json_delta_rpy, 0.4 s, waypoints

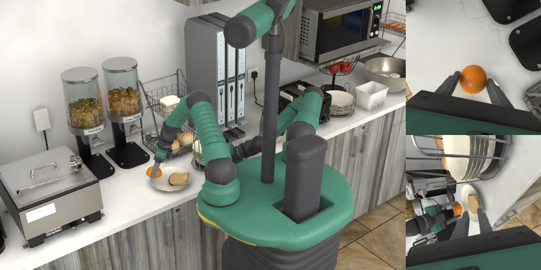R 458 -52 107, 66 53 -53, -36 -39 -85, 22. L 622 147 69, 25 26 -93, 72 -69 0, 68. Base. Camera -1070 1074 1374, 70 -50 -50, -59 -81 -2

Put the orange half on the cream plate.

{"right": {"position": {"x": -0.1, "y": -0.2, "z": 0.0}}, "left": {"position": {"x": -4.4, "y": -31.6, "z": 0.2}, "rotation": {"roll": 0.7, "pitch": -0.6, "yaw": 0.2}, "grip": 0.56}, "base": {"forward": 0.0, "left": -0.2, "turn_left": 0.0}}
